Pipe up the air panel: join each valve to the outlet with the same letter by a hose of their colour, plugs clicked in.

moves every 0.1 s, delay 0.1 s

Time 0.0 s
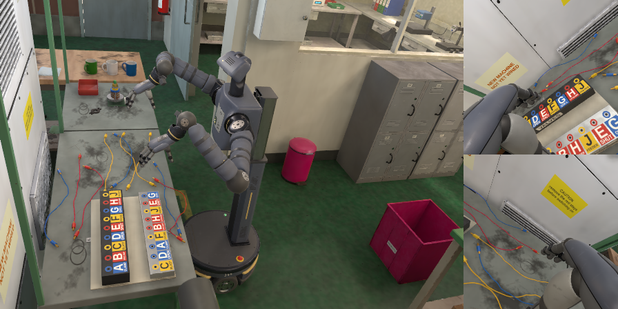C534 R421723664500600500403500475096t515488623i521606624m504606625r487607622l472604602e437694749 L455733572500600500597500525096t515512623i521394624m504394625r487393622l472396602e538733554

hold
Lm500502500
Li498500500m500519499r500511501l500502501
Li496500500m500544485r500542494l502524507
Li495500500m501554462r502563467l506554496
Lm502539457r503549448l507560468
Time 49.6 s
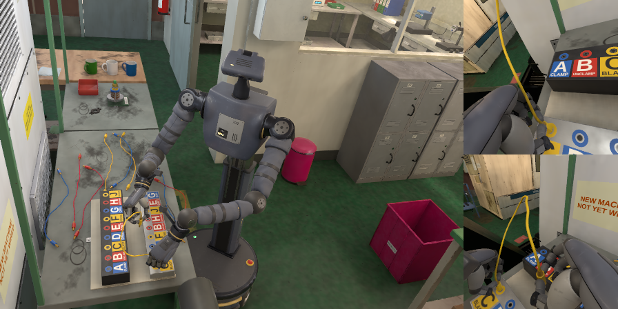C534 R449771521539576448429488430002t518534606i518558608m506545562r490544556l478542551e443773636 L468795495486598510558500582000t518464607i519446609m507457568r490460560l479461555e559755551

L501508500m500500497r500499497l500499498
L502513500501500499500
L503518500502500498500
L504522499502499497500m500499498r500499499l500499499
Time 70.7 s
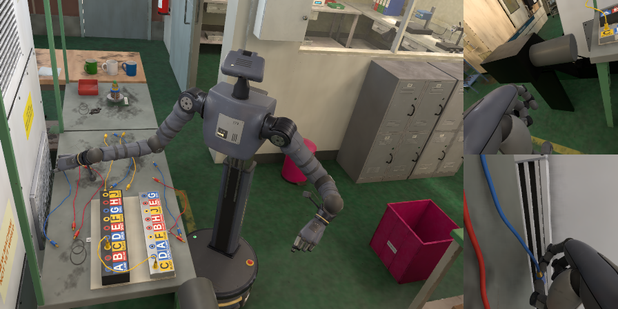C534 R335801629452571551419486443002t518534606i521557608m506546563r490543556l478542551e442775667 L601771511479598500557512581036t515488611i515418612m506457574r490460566l479461560e643758600

R537476474490498494500t502516492i500485490
R538480472490497494500t503518489i502483488
R539482471490497494500t502521487i504481487
R540482471490497495500t502523485i504480485
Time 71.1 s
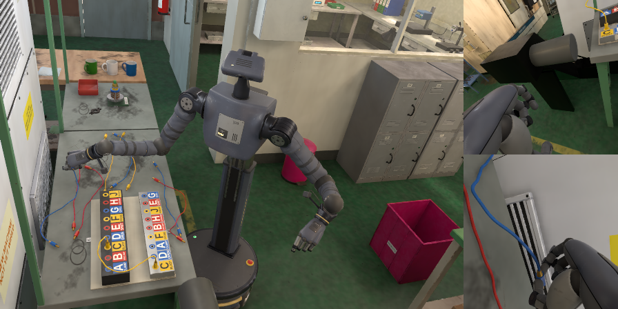C534 R351792619456581539420485442002t520534607i519557608m506546563r490543556l478542551e447778666 L601771511479598500557512581036t515488611i515418612m506457574r490460566l479461560e643758600

R539482469489497495500t502524484i505479484
R538482469489497495500
R537481468489497495500
R536481468488497495500
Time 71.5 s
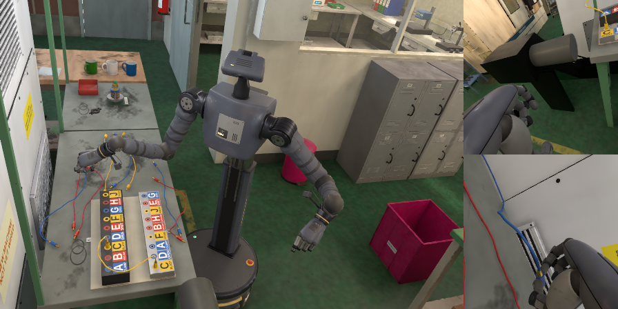C534 R369785606461589524422482441002t520534607i518557608m506546563r490543556l478542551e454781662 L601771511479598500557512581036t515488611i515418612m506457574r490460566l479461560e643758600

R534480467488496495500e509503484
R533480466488495495500t502522485i505480485e500500492
R532480465488495494500t502523484e496499492
R531480465487495493500t501521487i504482487e492497493
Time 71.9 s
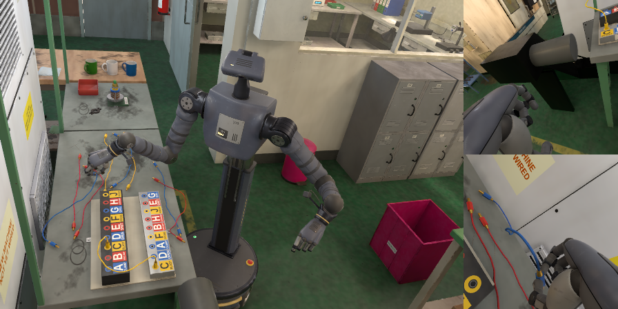C534 R385776591468595505424477439002t520534607i518557608m506546563r490543556l478542551e458782656 L601771511479598500557512581036t515488611i515418612m506457574r490460566l479461560e643758600

R530482463487495493500t501523485i505480485e495498487
R529485461487495492500t501521487i504481487e495498484
R528489458487494490500t500517490i503485490m500500499r500501499l500501499e495497483
R526493456487494489500t500512493i503488493e494496485
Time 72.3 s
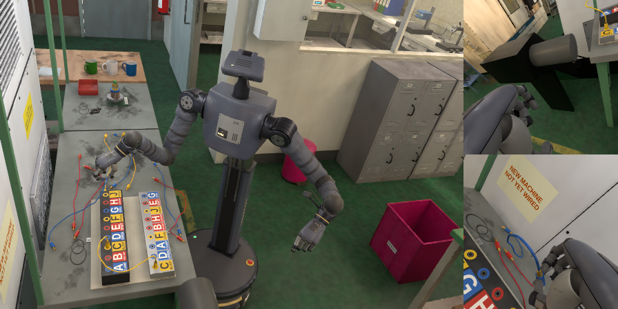C534 R399769574480597485426475438002t520534607i519557608m506546563r490543556l478542551e456781650 L601771511479598500557512581036t515488611i515418612m506457574r490460566l479461560e643758600

R523497456487494488500t500515491i503486491e495496485
R519499456488493487500t500512493i503489493e493495486
R516500455488493487500t500515491i503486491e492494485
R512500455487494487500t501517490i502484489r500500501l500499501e491494486
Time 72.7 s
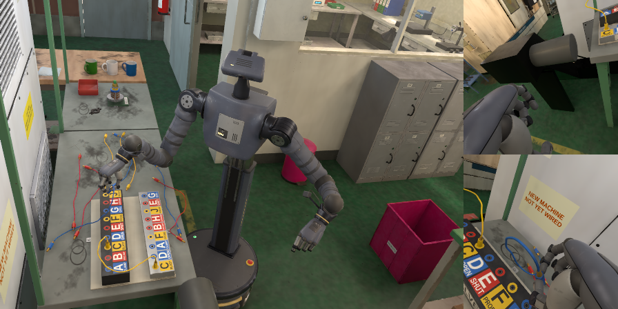C534 R411767554502594467427478435002t519534606i523557608m506546562r490543555l478543550e453779643 L601771511479598500557512581036t515488611i515418612m506457574r490460566l479461560e643758600

R508501455487495486500t502519488i499482487m500500501e491493486
R504502456488495486500t503521486i503480485e493492483
R501506457489495486500t503524484i505478484e490491485
R499512459490495486500e491492485
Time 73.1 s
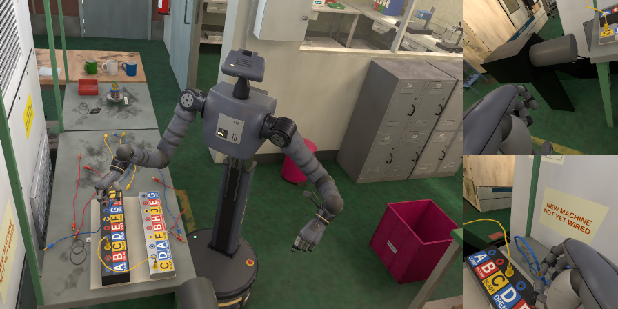C534 R416768534525585453429483432002t519534607i519557608m506546563r490543556l478542551e450776636 L601771511479598500557512581036t515488611i515418612m506457574r490460566l479461560e643758600

R497527467494497486500
R497539477498499487500t502524483i505479483e499497492
R498538488501499491500e498498498
R498530497502500495500e499499500
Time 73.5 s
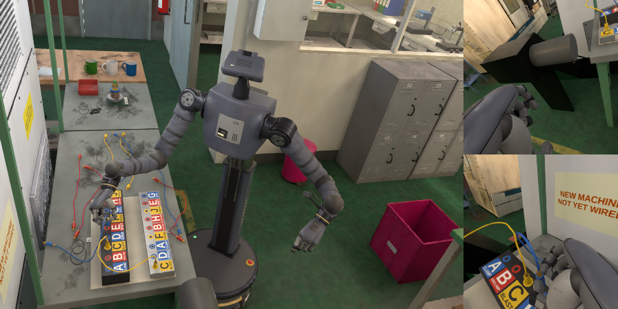C534 R417782520544575451429495429002t519534607i519557608m506546563r490543556l478542551e447773630 L601771511479598500557512581036t515488611i515418612m506457574r490460566l479461560e643758600

R499517500
R499506501501500499500t501520486i504482486m500500499r500500499
Rt500516490i503485490m500500498r500501498l500501499
Rt499512493i502489493
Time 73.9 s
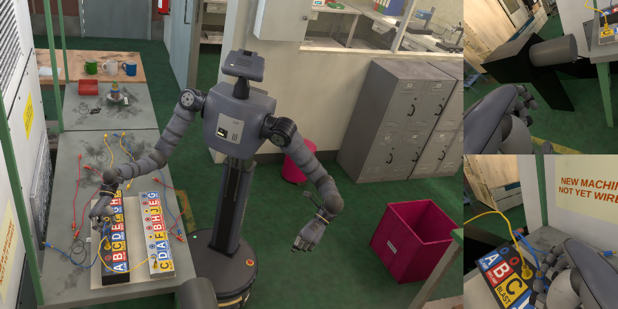C534 R417786520546574452429498429002t519534607i519557608m506546562r490544555l478542551e447773630 L601771511479598500557512581036t515488611i515418612m506457574r490460566l479461560e643758600

Rt500511493
Rt500511493m500500501r500499501
R500501500499501500500
R500506501496501501500
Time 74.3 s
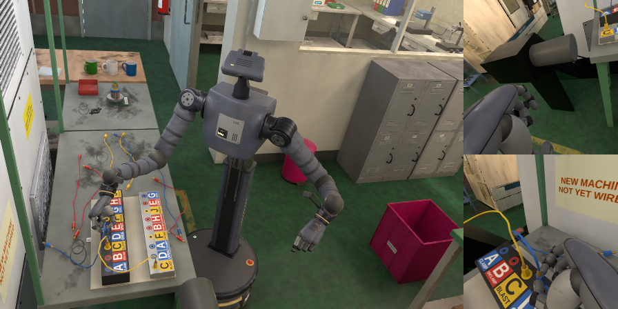C534 R417786520546574451429498430003t519534607i518557608m506546562r490543555l477543550e447773630 L601771511479598500557512581036t515488611i515418612m506457574r490460566l479461560e643758600

R500511502494500502500
R499511502495500501500l501499501
R499509501
R500508500
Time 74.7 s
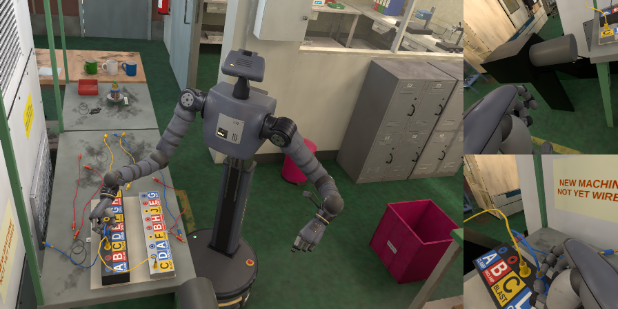C534 R417790521545571446429492430003t519534607i518557608m506546562r490543556l478542550e449775633 L601771511479598500557512581036t515488611i515418612m506457574r490460566l479461560e643758600

R500507500
R500508500501500500500
R500510501t500513492i503487492
R500509501t499516491i503485490
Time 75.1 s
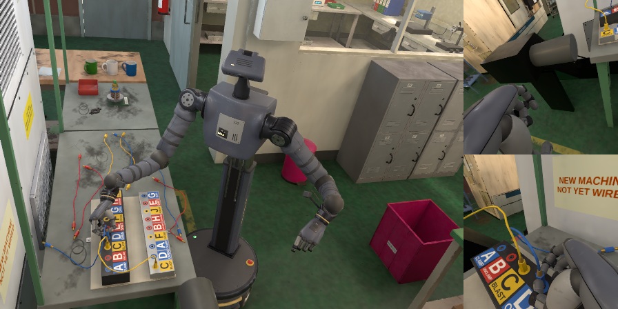C534 R417792521545572446429492430003t520534606i518557608m506546562r490543556l478542551e449775633 L601771511479598500557513581036t515488611i515418612m506457574r490460566l479461560e643758600

Rt500518489i504483488
Rt500520488i504481487
Rt501522486i505479485
R500505500502500500500t501523485i505478484
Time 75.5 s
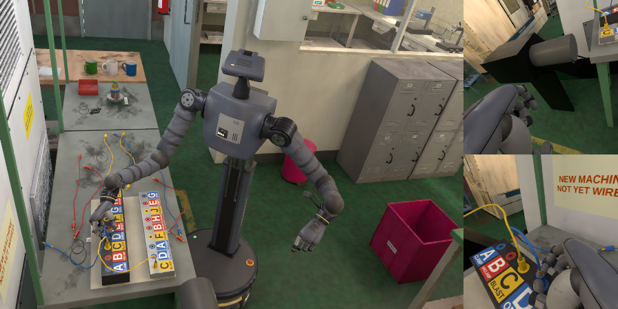C534 R417793521545572446429492430002t520534606i519557608m506546562r490543556l478542551e450775633 L601771511479598500557512581036t515488611i515418612m506457574r490460566l479461560e643758600

R500508500506500504500
R500512501510500507500
R500518501509500505500
R500520501506500501500
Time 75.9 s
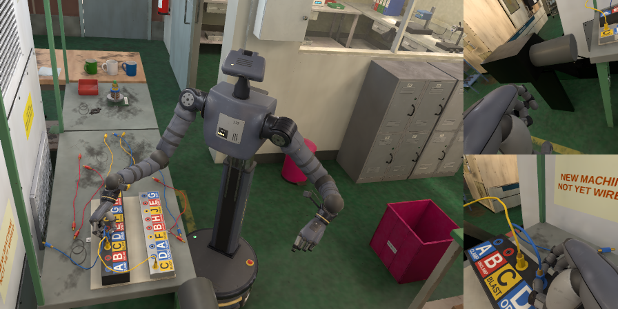C534 R416795521539578452429493430002t521534606i518557608m506546562r490543556l478542551e449774632 L601771511479598500557513581036t515488611i515418612m506457574r490460566l479461560e643758600

R501517501
hold
R500511502
Rt498523485i505478484
R500510502t499518490i504483489
R501506501500500500500t499507497i501493497
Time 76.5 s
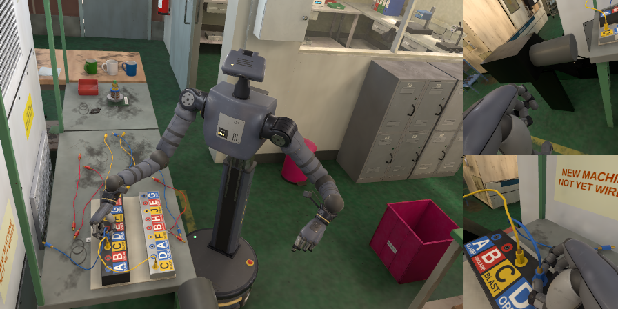C534 R416797521539580454429494430002t521534606i518557608m506546562r490543556l478542551e449774631 L601771511479598500557513581036t515488611i515418612m506457574r490460566l479461560e643758600

R501501500499500501500t500499500i500501500
R501500500t500498500i500502500
R501500500500500501500t500496501i499503500
R501496500505500504500t500496501i499503500
